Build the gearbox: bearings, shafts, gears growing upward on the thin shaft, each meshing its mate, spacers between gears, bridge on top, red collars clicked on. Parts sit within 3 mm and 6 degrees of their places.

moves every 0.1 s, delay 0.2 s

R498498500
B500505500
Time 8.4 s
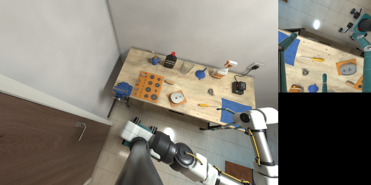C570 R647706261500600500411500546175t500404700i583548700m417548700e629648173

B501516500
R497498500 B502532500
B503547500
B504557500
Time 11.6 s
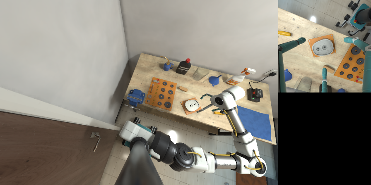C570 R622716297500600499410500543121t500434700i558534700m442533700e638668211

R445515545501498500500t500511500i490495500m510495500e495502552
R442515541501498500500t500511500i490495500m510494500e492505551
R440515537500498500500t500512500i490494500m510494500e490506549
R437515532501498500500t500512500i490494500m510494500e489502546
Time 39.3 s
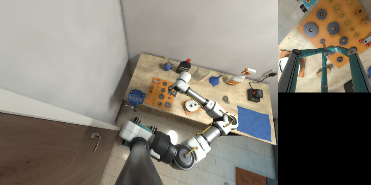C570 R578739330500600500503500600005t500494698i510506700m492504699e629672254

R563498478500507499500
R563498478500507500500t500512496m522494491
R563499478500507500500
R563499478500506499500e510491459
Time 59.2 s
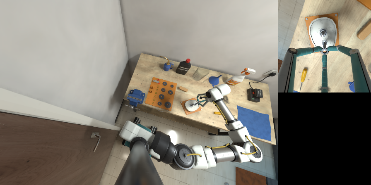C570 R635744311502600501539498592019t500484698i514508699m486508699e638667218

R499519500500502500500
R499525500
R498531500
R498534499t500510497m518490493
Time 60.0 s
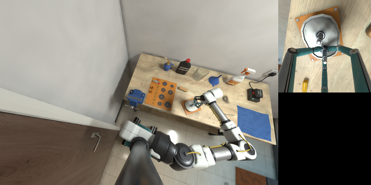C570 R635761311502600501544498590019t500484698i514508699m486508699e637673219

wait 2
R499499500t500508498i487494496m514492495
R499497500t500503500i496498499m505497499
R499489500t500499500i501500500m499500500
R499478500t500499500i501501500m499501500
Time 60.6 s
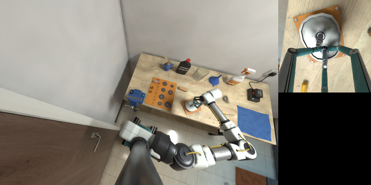C570 R636762311502600501544498590020t500484699i514509699m486508699e637672220

R499461500t500499499i501501499m499501499
R499449500499500501500t500498500i501501500m498501500
R499445500499500502500t500495500i504502500m495503500
R499451500498500502500
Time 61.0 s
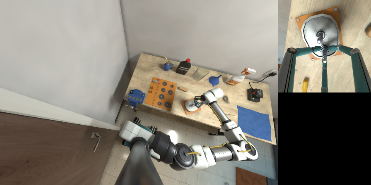C570 R636754311502600502544498590024t500482699i516510699m484509699e638669219

R498467500
R498483499
hold
Rt500499501i501500500
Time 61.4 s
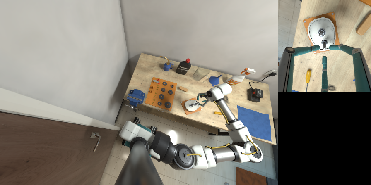C570 R636740311500600500544500590034t500477699i520511699m479512700e638665219

hold
hold
R483498500500499500500t500495500i505503500m495503500
R466498500500498500500t500489500i510506500m490506500
R447498500500495500500t500484500i514508500m486508500e500500504
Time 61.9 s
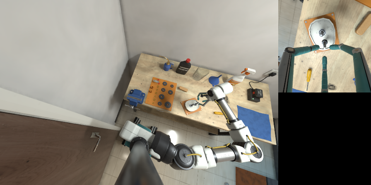C570 R635739311500600500544500590037t500475700i521512699m478513700e638665219

R437498499500493500500t500483500i515509500m485508500
R431498499500490500500t500483500i515509500m485509500
R430499499500489500500t500485500i514508500m486508500
R430500500500488500500
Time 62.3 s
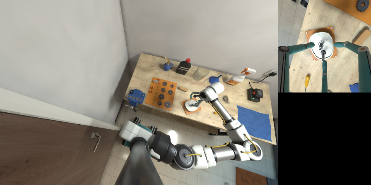C570 R616739311501600500537500593079t500454700i539523700m461523700e638665222

R429502500500488501500i505503500
R430507500500488501500e494510527
R432513499500488501500e492512529
R436522499500488500500
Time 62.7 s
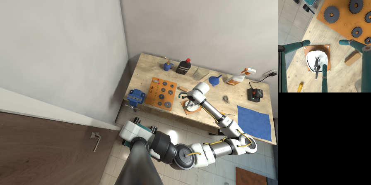C570 R592740311501600500524500597099t500444700i548528700m452528700e636669231

R442532499500488500500
R453544499500489500500
R465550499500491501500
R478547499500493501500
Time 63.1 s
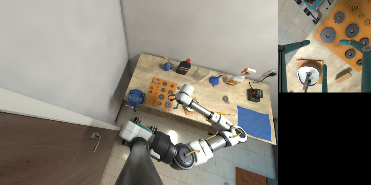C570 R573750311501600500510500600099t500444700i549528700m452528700e632676242

R489537499
R495522500
hold
hold
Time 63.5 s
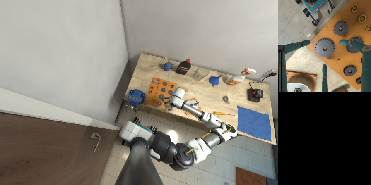C570 R568764310500600500504500600099t500444700i549528700m452528700e629684244

R499499499
hold
hold
hold
R500506500t500502500i498499500m502499500
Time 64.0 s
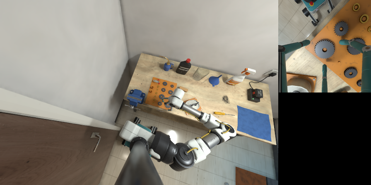C570 R568764310500600500504500600099t500444700i549528700m452528700e629685243

R501512500t500504500i496498500m504498500
R501513499t500504500
R500509499t500505500i496498500m504498500
Rt500505500i496498500m504497500
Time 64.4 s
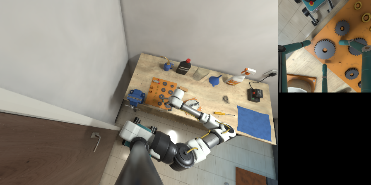C570 R568768310500600500504500600092t500448700i546526700m455526700e629686243

Rt500505500i496497500m504497500
Rt500505500i496497500m504497500
Rt500505500i496497500m504498500
Rt500505500i496498500m505498500
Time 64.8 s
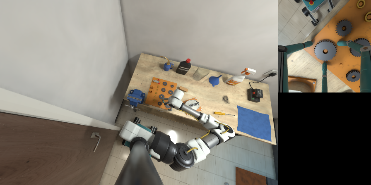C570 R568769310500600500504500600081t500454700i541523700m459523700e629687243

Rt500505500i495498500m505498500
Rt500506500i495498500m505497500
Rt500506500i496498500m504497500
Rt500506500i500500499m500499500
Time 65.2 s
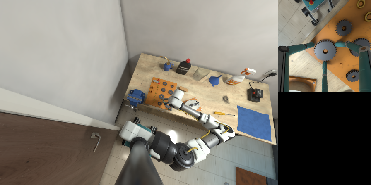C570 R568769310500600500504500600069t500461700i537521700m464521700e629687243

Rt500504499i495497499m505497499
Rt500508498i488493498m512493498
Rt500513497i481489497m520489496
Rt500514497i481489496m520489495
Ri481490496
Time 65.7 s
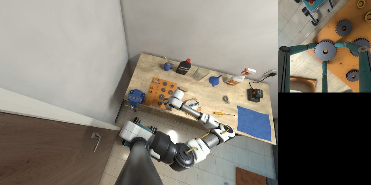C570 R568769310500600500504500600064t500464699i535520699m466520699e629687243

R498498500i482491496m519490496
R498496500
R498495500
R499493500e503492500
R499488500e504491499
R499481499500499500500
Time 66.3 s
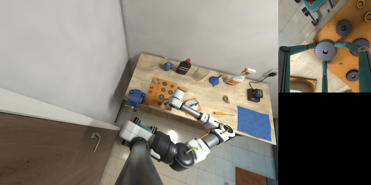C570 R568768310500600500504500600064t500465699i535520699m466520700e629686243

R501467499500496500500
R505454499500492500500i481492497
R514446499500487499500
R522444498500483500500
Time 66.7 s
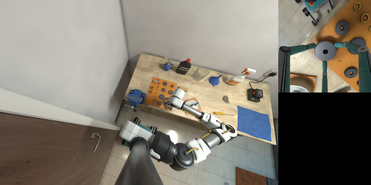C570 R569761310500600500501500600064t500465699i535520699m466520700e631681243

R532452497500480500500
R538461496499478500500
R544472496499478499500
R547480497500478499500
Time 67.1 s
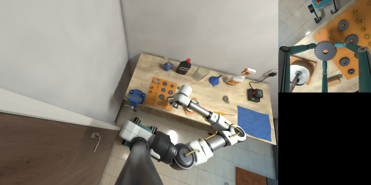C570 R577744310500600501482499598064t500465699i535521700m466520700e635671237

R549488497500478500500e508483469
R550493497500477500500
R552496496500477500500
R554498496500478499500
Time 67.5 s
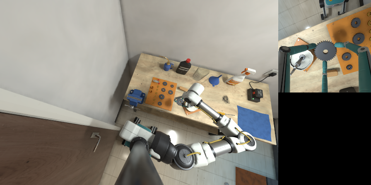C570 R593738309500600500457500590064t500465699i535521700m466520700e638665228

R557499496500479499500
R557500496500480499500
R548504496500484499500
R535507497500489499500
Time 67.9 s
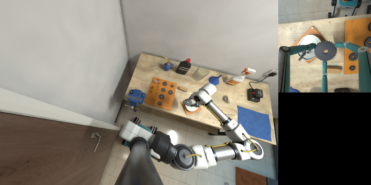C570 R612738308500600500435500576064t500465699i535521700m466520700e639663220

R519507498t500511498i481492496m519490496
R507503499
hold
hold
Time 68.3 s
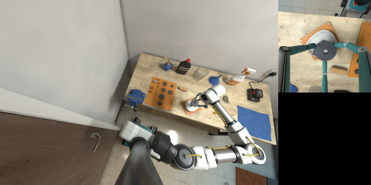C570 R624741307500600500426500567064t500465699i534521700m466520700e638663217

hold
hold
R500502498501502501500
R502507497501505502500
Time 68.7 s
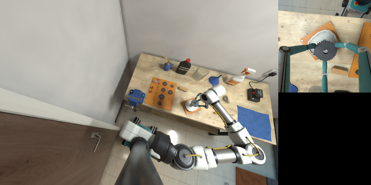C570 R624741307500600500426501567064t500465699i534521700m466520700e638664217

R502511497501506502500i480492496m520491496
R501513498
R499515500
R498518500
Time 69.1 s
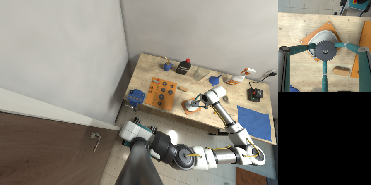C570 R625745307498600501430498571064t500465699i534521700m466521700e638665216

R498525499
R498530499e499507501
R498530499
R498524500
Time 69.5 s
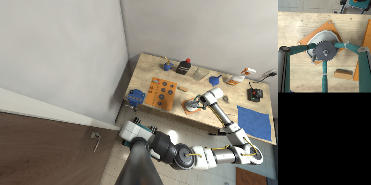C570 R625753307498600500430499571064t500465699i534521700m466521700e638667216

R498517500
R498512499
R499507500
R499502500
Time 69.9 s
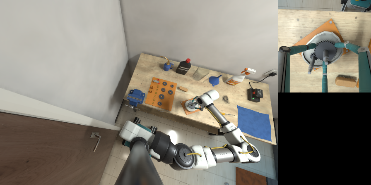C570 R625761307498600501430498571064t500465699i534521700m466521700e638669217

hold
hold
Rm521492495
Rt500508499i485494497m516494497
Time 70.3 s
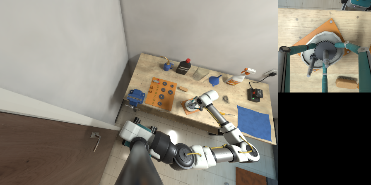C570 R625762307498600501430498571064t500465699i534521700m466521700e638670217

Rt500503499i495498499m505498499
R498496500t500499500i501500500m499500500
R497489501t500498500i501501500m499500500
R496479502t500498500i501501500m499500500
R497463502t500498500i501501500m498501500
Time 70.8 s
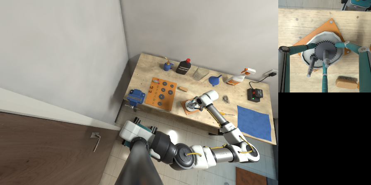C570 R625761307498600501430498571068t500463699i536522700m464522700e637670217

R497451501499500499500t500493500i504501500m496502500
R498446500i502500500m498501500
R498451500499500498500m499500500
R498467500
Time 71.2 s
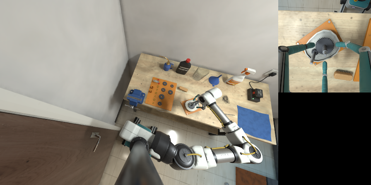C570 R625747308499600500430499571075t500457699i539523700m462523700e638665217

R498483499
hold
hold
hold
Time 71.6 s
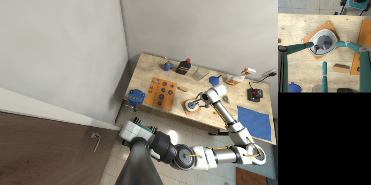C570 R625739307500600500430500571076t500456699i539523700m461523700e639663217

Rt500499501
Rt500492502i506503501m494503501
Rt500475503i521512503m479512503
Rt500464502i535520502m465520502
Rt500463499i536521498m464521498
Rt500473497i524514497m476514497
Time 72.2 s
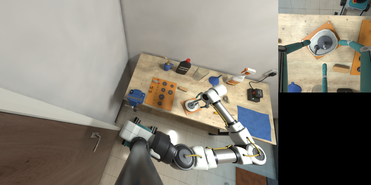C570 R625739307500600500430500571125t500431703i560535703m440535703e639663217

Rm489506497
hold
hold
R484496501500502500500t500503500i497498500m502499500
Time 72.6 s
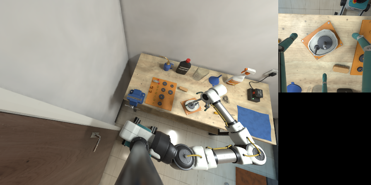C570 R625739307500600500430500571175t500404700i584548700m417548699e639663217

R469493503500505500500t500508500i493496500m507496500e500498507
R452493504500508500500t500512500i490494500m511494500e500498512
R443495505500510500500t500511500i491495500m510494500
R439498505500511500500t500511500i491495500m510494500
R437499505500512500500t500511500i491495499m510494500
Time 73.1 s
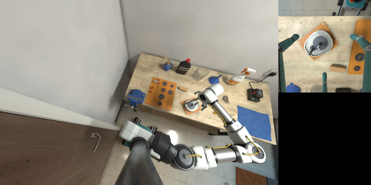C570 R615737309500600500434500576158t500415700i574543700m426543700e638663221

R437499505500513500500t500511500i492495499m510494500
R437499505500513500500t500511500i491495500m510494500
R438499504500514501500t500511500i490494500m510494500
R437499504500514501500t500511500i489494500m510494500
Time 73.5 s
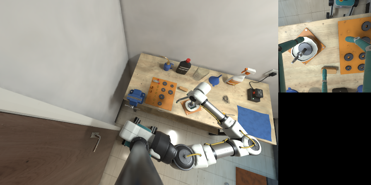C570 R594737310501600500446500584130t500429700i563537699m439535700e637665232

R438499504500515501500t500511500i490494500m510494500
R437499505500515500500t500511500i490494500m510494500e485507542
R437501505500515500500t500511500i490494500m510494500
R438504505500515500500t500512500i490494500m510494500
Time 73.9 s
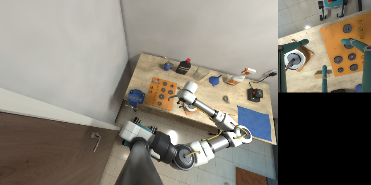C570 R573737312500600500461500592101t500444700i550529700m451528700e633669246

R439510505500515500500t500512491i490494495m510494490
R441517504500515501500t500512480i490494485m511494480
R445525504500514501500t500512470i490494476m510494471
R450532504501514501500t500511477i490494474m509495478
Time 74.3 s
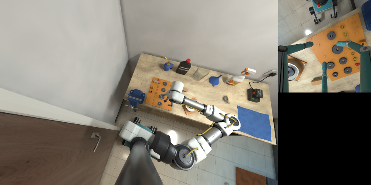C570 R553740313501600500478501597068t500460694i536521697m466519694e624674262

R457541503501513500500t500509488i491495483m507496488
R465548502501512500500t500503498i498499493m502499497
R474553501500511500500t500503500i498499498m502499499e481533505
R482555500500510500500t500502499i497498499m502499499e486531498
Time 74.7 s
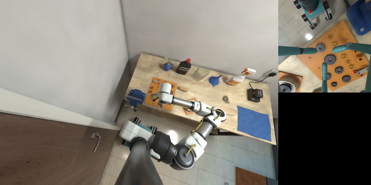C570 R537751314500600500494500600040t500474667i523513668m477513668e615685270

R490548500501508500500t500505497i493496497m506497497
R494537499t500500501i499499500m501500500
R497521499501502500500t500499501i501501501m499501501
R498509500
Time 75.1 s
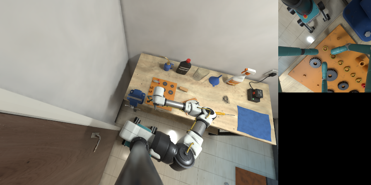C570 R531769315500600499505501600031t500478666i519511666m481511666e610694270

hold
R499500500
hold
hold
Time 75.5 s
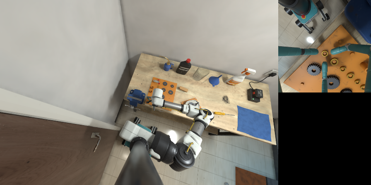C570 R531773315500600500506500600036t500476667i521512668m479512667e610696269

R500505500t500505500i496497500m504497500
R500511501
R500511500t500505500i496497500m504497500
R499506500t500505500i496498500m504498500
Rt500505500i496498500m504498500
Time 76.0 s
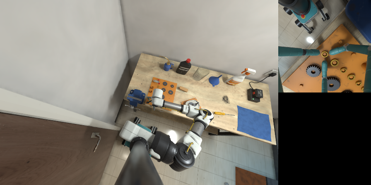C570 R532776315500600500506500600026t500481667i517509667m483510667e609697269

Rt500505500i496498500m504498500
Rt500505500i496498500m504498500
Rt500505500i496498500m504498500
Rt500500501i499500500m501500500
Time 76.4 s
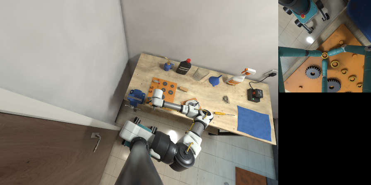C570 R532777315500600500506500600015t500487667i512507668m487507667e609697268

Rt500501498i497498498m503498498
Rt500503497i495497497m505497497
hold
R499499499t500503499
R499497499t500503499i495497497m505497497
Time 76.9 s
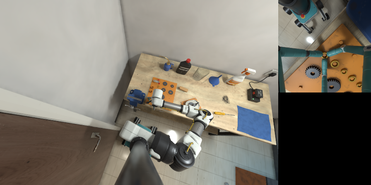C570 R531776315500600500506500600012t500489666i511506667m488506667e609697269

R499496499i494497497
R499494500i495497497
R498488500t500504498
R499481500
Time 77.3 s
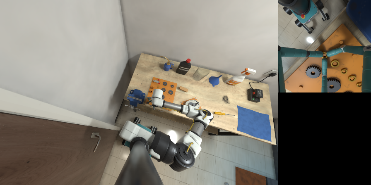C570 R532776315500600500506500600012t500489666i511506667m488506667e610697269

R502466499
R507452500500501500500
R517443499500502500500e520467497
R529442498
